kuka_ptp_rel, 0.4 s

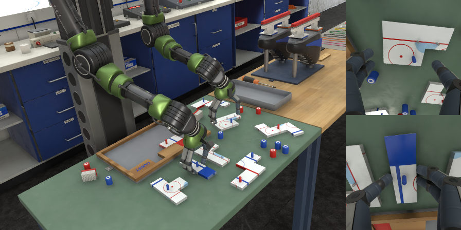R joints -13 16 54 43 -66 88, 523 -46 18, 0 0 -100, -3 -100 0, 41, tips 0 -28 146, 12 30 147, -12 30 147. L joints -6 -9 89 -41 -75 -94, 418 253 49, 0 0 -100, 33 94 0, 103, tips 0 61 145, 12 -60 147, -12 -60 147. Torso joints 759. Base. Camera 1170 -701 693, -67 59 -46, 70 71 -10

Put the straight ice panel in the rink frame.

R: PTP_REL {A1 0.66, A2 -13.06, A3 23.38, A4 -2.40, A5 -8.11, A6 6.74}
R: GRIP(23.7)
R: SET_thumb({thumb_x 0.0, thumb_y 13.1, thumb_z -5.6})
R: SET_index({index_x 0.0, index_y -11.4, index_z -3.1})
R: SET_middle({middle_x 0.0, middle_y -12.1, middle_z -3.4})
L: PTP_REL {A1 -0.02, A2 -0.11, A3 0.13, A4 -0.01, A5 0.00, A6 0.03}
L: GRIP(103.8)
